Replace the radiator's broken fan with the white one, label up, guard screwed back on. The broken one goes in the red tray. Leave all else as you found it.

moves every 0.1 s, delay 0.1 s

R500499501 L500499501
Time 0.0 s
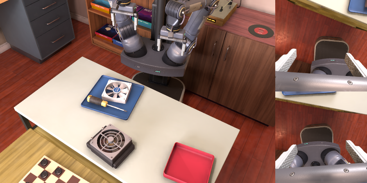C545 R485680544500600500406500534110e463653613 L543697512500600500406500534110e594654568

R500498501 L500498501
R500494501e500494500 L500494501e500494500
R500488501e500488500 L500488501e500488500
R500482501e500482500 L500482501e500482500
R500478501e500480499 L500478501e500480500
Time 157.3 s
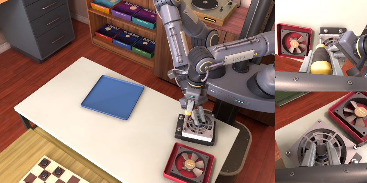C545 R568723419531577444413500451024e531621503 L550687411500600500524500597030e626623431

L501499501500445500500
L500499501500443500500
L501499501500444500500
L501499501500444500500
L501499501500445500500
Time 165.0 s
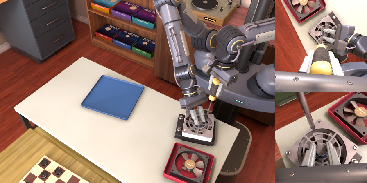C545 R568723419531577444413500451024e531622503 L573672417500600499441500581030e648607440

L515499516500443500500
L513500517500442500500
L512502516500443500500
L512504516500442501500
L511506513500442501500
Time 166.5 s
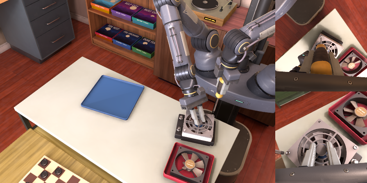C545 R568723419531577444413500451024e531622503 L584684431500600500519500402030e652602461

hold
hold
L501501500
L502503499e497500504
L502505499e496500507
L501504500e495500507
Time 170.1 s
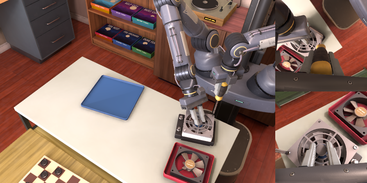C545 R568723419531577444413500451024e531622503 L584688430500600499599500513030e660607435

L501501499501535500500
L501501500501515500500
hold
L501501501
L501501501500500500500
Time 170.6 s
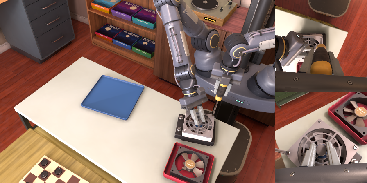C545 R568723419531577444413500451024e531622503 L584688430500600500592500462030e660608432

L501498501
L501496501500496500500
L501495501500478500500
L501497501500458500500
L501498500500446500500
L502499500500444500500
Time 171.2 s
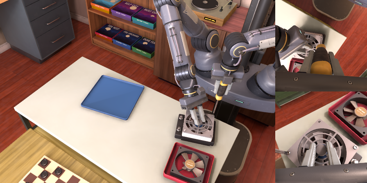C545 R568723419531577444413500452024e531621503 L584687430500600500600500490030e660607434

L502499501500444500500
L502499501500444500500
L501499501500444500500
L501499501500444500500
L501499503499444500500
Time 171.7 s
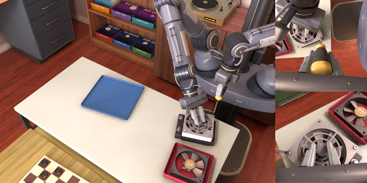C545 R568723419531577444413500452024e531621503 L584687430500600500561500579030e659605439

L501499501500442500500
L502499501500445501500
L502499501500445501500
L501499502500443500500
L500500502500444500500
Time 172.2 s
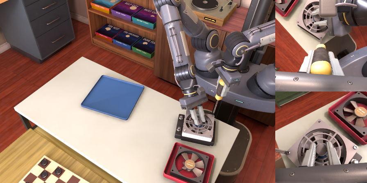C545 R568723419531577444413500452024e531621503 L585687431499600500467500594030e658603444

L500500501500444500500e493498514
L500499501500444500500
L499499500500443500500
L500499500500444500500
L501500500500443501500
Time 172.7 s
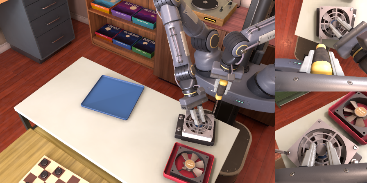C545 R568723419531577444413500452024e531622503 L584687431500600500403500523030e655602451

L501499500500443501500
L500499500500443500500
L501499500500445500500
L501499500500444500500
L501500499500448500500
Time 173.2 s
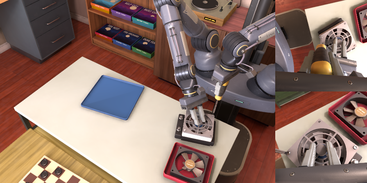C545 R568723419531577444413500452024e531622503 L584687431500600500429500430030e653602457

L501503500500466500500
L501505500500490500500
L501504501500520500500
L501502501500543500500
L503502501500555501500
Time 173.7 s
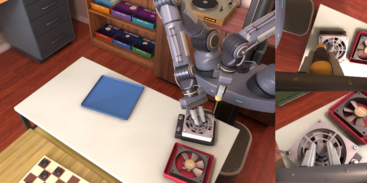C545 R568723419531577444413500452024e531622503 L584688431500600500453500412030e652602458

L503502501500557501500
L501502501500558500500
L502502502499557500500
L502502501500557500500
L502502501500557500500
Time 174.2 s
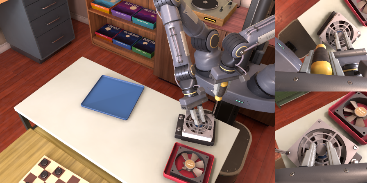C545 R568723419531577444413500452024e531622503 L584688431500600499402500481030e654602453

L502502500500558500500
L502502500500559500500
L502502500500558500500
L501502500500557500500
L501502500500558500500
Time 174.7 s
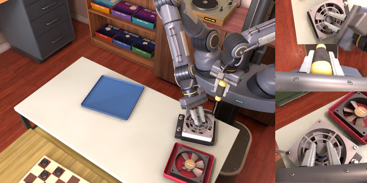C545 R568723419531577444413500452024e531622503 L584688431500600500431500572030e657603446

L501502500500557500500e502502492
L502502500500557501500
L502502500500559501500
L501502500500557500500
L501502500500557500500
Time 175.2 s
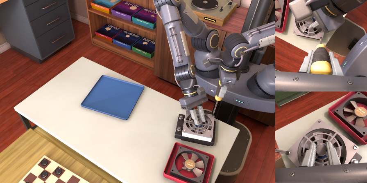C545 R568723419531577444413500452024e531622503 L585688431500600500525500597030e658605441

L501502500500558500500
L501502500500557500500
L500502500500557500500
L501501501500557500500
L500501501500558500500
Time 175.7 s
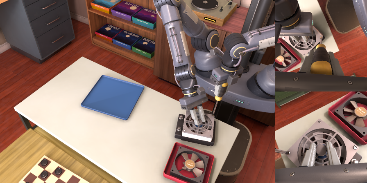C545 R568723419531577444413500452024e531622503 L584688430500600499595500532030e659607436

L501501501500555500500
L501501499501535500500
hold
L501501500
hold
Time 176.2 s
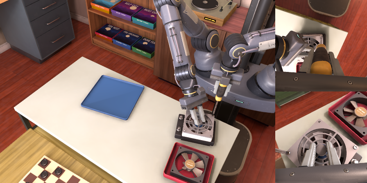C545 R568723419531577444413500452024e531622503 L584688430500600500593500462030e660608431

hold
L501498501
L501496501500497500500
L503495501500479501500
L503497501500458501500
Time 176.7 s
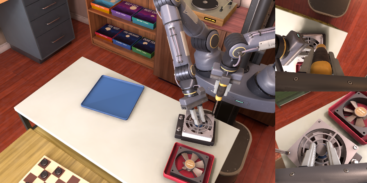C545 R568723419531577444413500452024e531621503 L584687430500600500596500473030e660608432

L501498501500446500500
L500499501500443499500
L502499501500443500500
L502499500500444500500
L501499501500444500500
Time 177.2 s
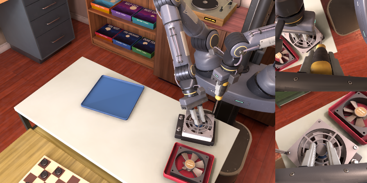C545 R568723419531577444413500452024e531622503 L585687430500600500576500565030e660606437

L501500501500444500500
L501499502500443500500
L501499501500443500500
L500499501500444500500
L501499501500445500500e496496514
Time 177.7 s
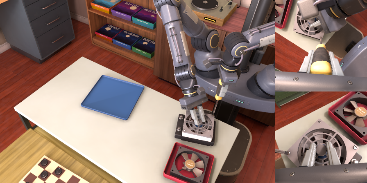C545 R568723419531577444413500452024e531622503 L584687431500600500496500600030e658604442

L501499501500443500500
L501499501500444500500
L500500501500443500500
L501499502499444501500
L500499502499444500500
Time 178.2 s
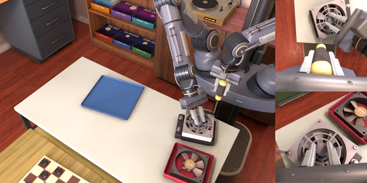C545 R568723419531577444413500452024e531621503 L584687431500600500409500542030e656603449

L500499501500444500500
L500500500500444500500
L501499499500443501500
L501499500500443501500
L500499500500445500500
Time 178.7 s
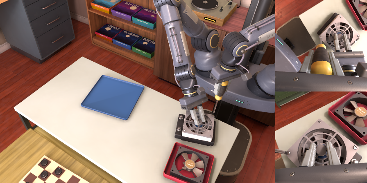C545 R568723419531577444413500452024e531621503 L584687431500600500416500445030e654602455

L501499500500445500500
L501500499500448500500
L501503499500466500500
L501505500500489500500
L501504501500520500500
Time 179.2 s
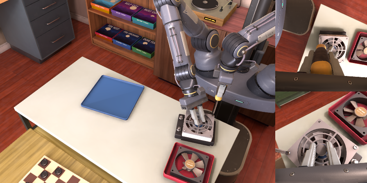C545 R568723419531577444413500452024e531622503 L584688430500600500470500404030e651602460

L502502501500543501500
L501502501500554500500
L501502501500557500500
L501502501500558500500
L503502501500558501500
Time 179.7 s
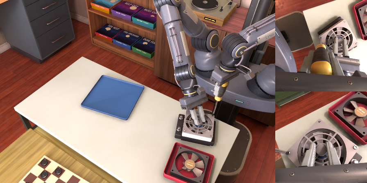C545 R568723419531577444413500452024e531622503 L584688431501600500412500453030e653602455

L503502501500558501500
L503502500500558501500
L502502500500557500500
L501502500500557500500
L502502501499557500500
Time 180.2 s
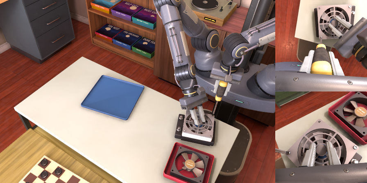C545 R568723419531577444413500452024e531622503 L584688431500600500413500549030e656603448

L501502500500558500500
L501502500500558500500
L501502500500557500500e502502492
L502502500500558501500
L502502500500557501500
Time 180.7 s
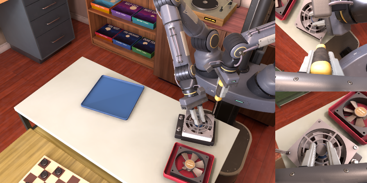C545 R568723419531577444413500452024e531622503 L584688431500600500494500600030e657604443

L502502500500558501500
L501502500500557500500
L501502500500557500500
L501502500500557500500
L500501500500558500500
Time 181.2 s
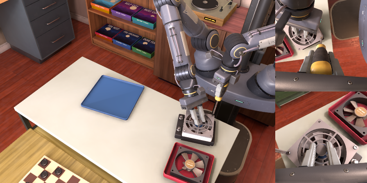C545 R568723419531577444413500452024e531621503 L584688430500600500581500559030e659606437

L500501500500559500500
L500501501500557500500
L502501501500554501500
L501501501500535500500
L501501501500515500500
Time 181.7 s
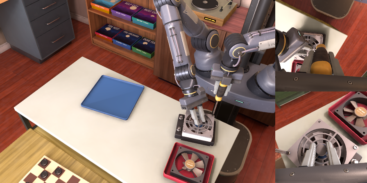C545 R568723419531577444413500452024e531621503 L584688430500600499594500467030e660608432

hold
hold
L501498501
L501496500501497500500
L501495499501478500500
L501497500500457500500
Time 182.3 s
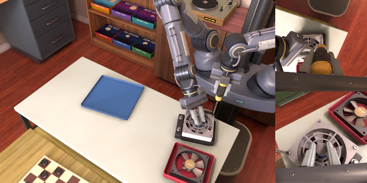C545 R568723419531577444413500452024e531621503 L584688430500600500593500463030e660609431

L501498502499446500500
L503499501500444501500
L503499501500443501500
L502499501500444500500
L500499502500444499500
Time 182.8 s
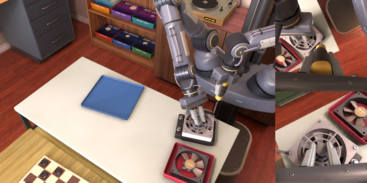C545 R568723419531577444413500452024e531621503 L585687430499600500582501557030e660606437

L501499502500444500500
L501500501500445500500
L502499501500443501500
L500499501500443500500
L501499502500444500500
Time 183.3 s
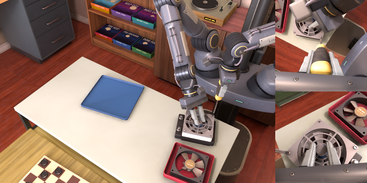C545 R568723419531577444413500452024e531621503 L584687431500600500506500600030e659604441

L501500502500445500500
L502499501500445501500e496497514
L500499500500445500500
L499499500500444500500
L500499500500442500500
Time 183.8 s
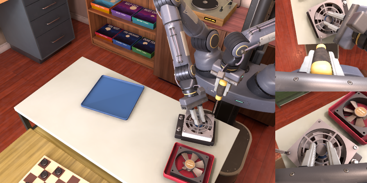C545 R568723419531577444413500452024e531622503 L584687431500600500420500560030e657603448

L501499500500444501500
L502499500500445501500
L500500501500445500500
L500500501500445500500
L500499500500444500500
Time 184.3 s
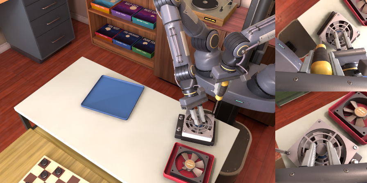C545 R568723419531577444413500452024e531622503 L584687431500600500407500463030e655602453

L501499499500443500500
L501500499500447500500
L501503500500465500500
L501505501500491500500
L501504501500520500500
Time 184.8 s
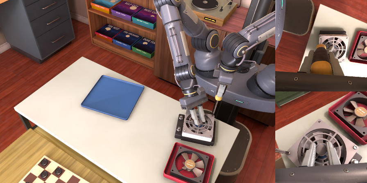C545 R568723419531577444413500452024e531622503 L584688430500600500470500405030e652602459

L501502501500543500500
L501502501500554500500
L503502501500558501500
L503502501500558501500
L502502501500558500500
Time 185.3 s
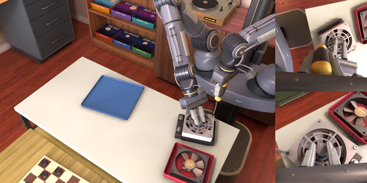C545 R568723419531577444413500452024e531622503 L584688431500600500417500444030e653602454

L502502500500558500500
L502502500500557500500
L502502500500557500500
L502502501499558500500
L501502500500557500500
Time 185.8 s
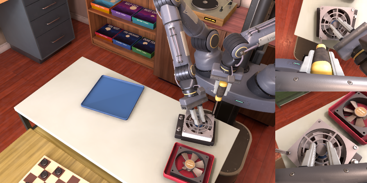C545 R568723419531577444413500452024e531622503 L584688431500600500413500549030e656603447

L501502500500559500500
L501502500500558500500
L502502500500557501500
L502502500500557501500
L502502500500559501500
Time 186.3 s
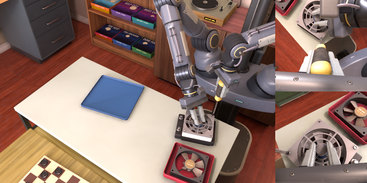C545 R568723419531577444413500452024e531622503 L584688431500600500494500600030e658605441

L501502500500559500500
L501502500500559500500e501503491
L501501500500557500500
L500501500500557500500
L501501500500558500500
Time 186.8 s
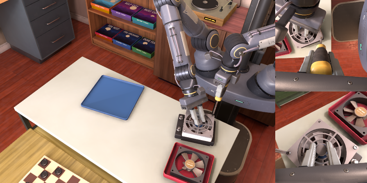C545 R568723419531577444413500452024e531621503 L584688430500600499575500566030e659606437

L500501501500558500500
L500501501500558500500
L501501501500554500500
L502501499501534501500
L501501500501515500500
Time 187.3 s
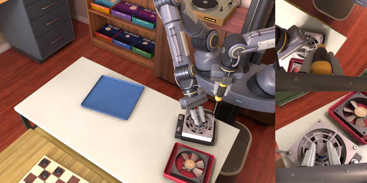C545 R568723419531577444413500452024e531621503 L584688430500600499596500474030e659608431

L500501500
hold
hold
L501498501
L502495501500497501500
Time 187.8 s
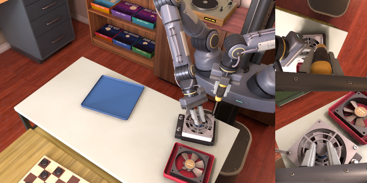C545 R568723419531577444413500452024e531621503 L584688430500600500592500462030e659609430

L503495501500478501500
L502497501500457500500
L502499501500446500500
L501499500500444500500
L502499500500445500500
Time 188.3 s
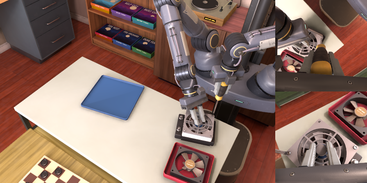C545 R568723419531577444413500452024e531621503 L584687430500600500598500520030e660607433

L501499502500444500500
L502499502500444500500
L501499501500445500500
L501499501500444500500
L501499502500444500500
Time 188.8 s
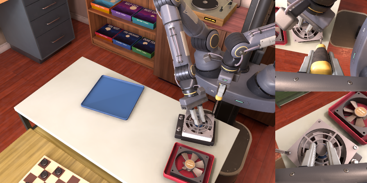C545 R568723419531577444413500452024e531621503 L585687430500600500537500593030e659605439

L501499501500444500500
L501499501500444500500
L500500501500444500500
L500500501500444500500
L500499501500444500500
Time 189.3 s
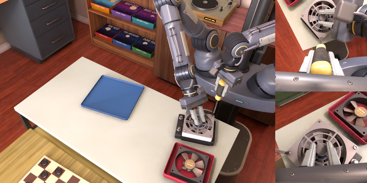C545 R568723419531577444413500452024e531621503 L584687431500600500435500576030e657603445

L501499501500443501500
L501499501500443501500e495497515
L500499500500444500500
L500499501500445500500
L501500500500444500500
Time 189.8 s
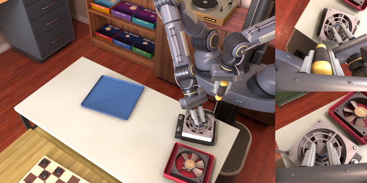C545 R568723419531577444413500452024e531621503 L584687431500600500400500495030e656602450

L501499500500444500500
L500499500500444500500
L500499500500445500500
L501500499500448500500
L501503499500466500500
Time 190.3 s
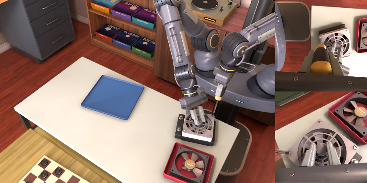C545 R568723419531577444413500452024e531621503 L584687431500600500457500410030e652602458

L501505501499486500500
L501504502
hold
hold
L503502499501523501500
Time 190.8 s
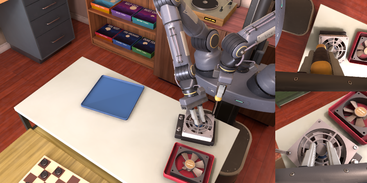C545 R568723419531577444413500452024e531621503 L584688431500600499468499405030e651602459

L501502500501545500500
L502502501500555500500
L502502502499556500500
L503502501500558501500
L502502501500557500500
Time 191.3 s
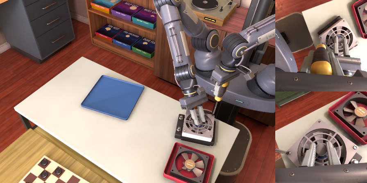C545 R568723419531577444413500452024e531621503 L584688431500600499411499455030e654602454

L502502500500558500500
L502502500500557500500
L502502500500558500500
L502502500500557500500
L501502500500557500500
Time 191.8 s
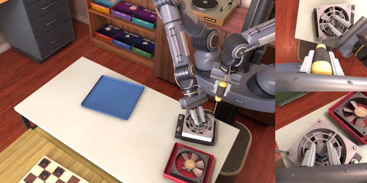C545 R568723419531577444413500452024e531621503 L584689431500600500414500551030e656603447

L501502500500557500500
L501502501499556500500
L502502500500558501500
L503502500500557501500
L501502500500558500500
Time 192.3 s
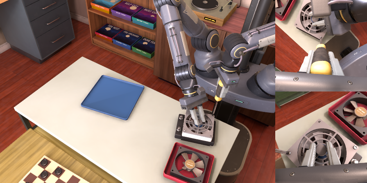C545 R568723419531577444413500452024e531621503 L585689431500600500506500600030e658605440

L501501500500557500500
L501501500500558500500
L501501500500557500500
L500501500500558500500
L501501500500557500500
